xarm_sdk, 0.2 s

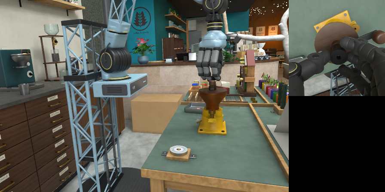R 568 -190 229, -2 -4 -100, -49 -87 5, 27, tips 0 -23 175, 30 14 175, 0 27 179, -30 14 175. Camera 544 -1110 349, -28 94 -21, 96 27 -6
arm.set_servo_cartesian([568.4, -189.5, 228.8, 177.4, 0.2, -29.2])
arm.set_gripper_position(153)
arm.move_thumb(0.0, -23.3, 174.8)
arm.move_index(30.3, 13.8, 175.2)
arm.move_middle(0.0, 27.4, 178.5)
arm.move_ring(-30.3, 14.4, 175.1)

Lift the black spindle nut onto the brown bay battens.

arm.set_servo_cartesian([567.2, -190.8, 228.7, 177.6, -0.3, -7.2])
arm.set_gripper_position(69)
arm.move_thumb(0.0, -7.7, 169.2)
arm.move_index(30.3, 12.9, 175.2)
arm.move_middle(0.0, 10.7, 174.4)
arm.move_ring(-30.3, 12.9, 175.0)
